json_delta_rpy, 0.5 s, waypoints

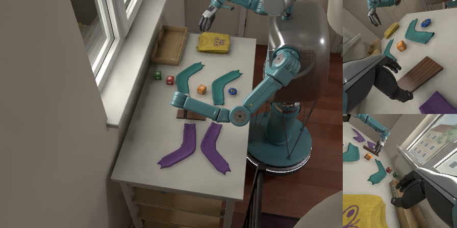R 519 -242 145, 19 28 -94, 54 77 34, 28, tips 15 25 124, 21 68 125, 4 68 125. L 541 306 39, 0 -1 -100, -4 100 -1, 72, tips 15 -3 124, 21 -91 125, 4 -90 125. Base. Camera 309 1461 1423, 17 -62 -77, -98 -19 -6

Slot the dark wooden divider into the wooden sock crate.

{"right": {"position": {"x": 0.0, "y": 0.0, "z": -0.2}, "thumb": {"thumb_x": -0.4, "thumb_y": -0.5, "thumb_z": -0.1}, "index": {"index_x": 0.0, "index_y": 0.1, "index_z": 0.0}, "middle": {"middle_x": 0.0, "middle_y": -0.4, "middle_z": 0.6}}, "left": {"position": {"x": 0.5, "y": -0.1, "z": -29.1}, "rotation": {"roll": 0.1, "pitch": -0.1, "yaw": 0.0}, "thumb": {"thumb_x": 0.3, "thumb_y": 0.6, "thumb_z": -0.2}, "index": {"index_x": 0.0, "index_y": -0.1, "index_z": 0.0}, "middle": {"middle_x": 0.0, "middle_y": -0.3, "middle_z": -0.3}}, "base": {"forward": 0.0, "left": 0.1, "turn_left": 0.0}}
